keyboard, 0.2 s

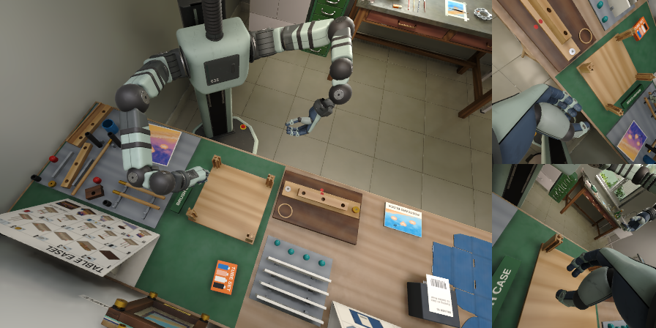R -148 810 302, 0 100 0, 76 0 65, 33, tips 12 16 104, 21 62 105, 5 62 105, -8 34 55. L 182 718 477, -96 28 -3, -27 -91 32, 20, tips 12 -23 105, 18 -55 105, 4 -55 105, -10 -56 102. Base. Camera 962, 3 91 42, 100 -3 0

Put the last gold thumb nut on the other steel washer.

R> a10 f2 e3 z2 index -1 0 0 middle 0 2 0 L> x1
